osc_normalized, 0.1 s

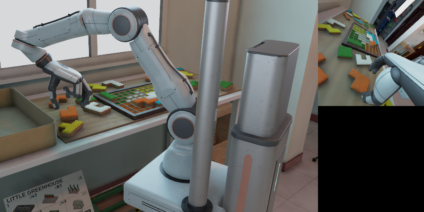R 590 3 78, -1 0 -100, -64 -77 1, 80, tips 21 16 177, 34 117 178, 9 118 178, -14 57 94, -30 56 85. Base. Camera -340 865 570, 47 -80 -37, -85 -52 4

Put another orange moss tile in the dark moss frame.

[0.005, 0.013, -0.020, 0.000, 0.002, 0.004, -0.18, 0.000, 0.000, 0.000, 0.000, 0.000, 0.000, 0.000, 0.000, 0.000, 0.000, 0.000, 0.000, 0.000, 0.000, 0.000, 0.000, 0.000, 0.000]
